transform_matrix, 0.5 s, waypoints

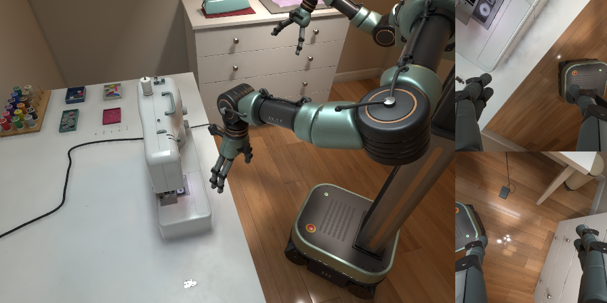R 533 -247 944, 33 28 -90, 91 -34 23, 126, tips 0 -75 146, 12 74 147, -12 74 147. L 367 497 909, 3 1 -100, -16 -99 -2, 116, tips 0 67 146, 12 -66 147, -12 -66 147. Camera 99 972 1540, 36 -60 -71, -86 -52 0
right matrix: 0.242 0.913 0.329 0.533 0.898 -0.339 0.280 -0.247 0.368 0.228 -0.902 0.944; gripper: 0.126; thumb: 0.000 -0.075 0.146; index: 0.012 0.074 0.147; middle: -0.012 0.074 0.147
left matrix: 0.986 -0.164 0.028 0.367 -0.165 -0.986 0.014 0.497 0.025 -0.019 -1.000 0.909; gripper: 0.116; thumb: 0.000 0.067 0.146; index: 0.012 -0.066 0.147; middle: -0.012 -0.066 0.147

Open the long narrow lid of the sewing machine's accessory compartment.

right matrix: 0.241 0.913 0.330 0.532 0.898 -0.339 0.281 -0.247 0.369 0.229 -0.901 0.944
left matrix: 0.740 -0.659 0.134 0.384 -0.671 -0.739 0.068 0.475 0.054 -0.140 -0.989 0.904; gripper: 0.084; thumb: 0.000 0.054 0.145; index: 0.012 -0.045 0.146; middle: -0.012 -0.045 0.146
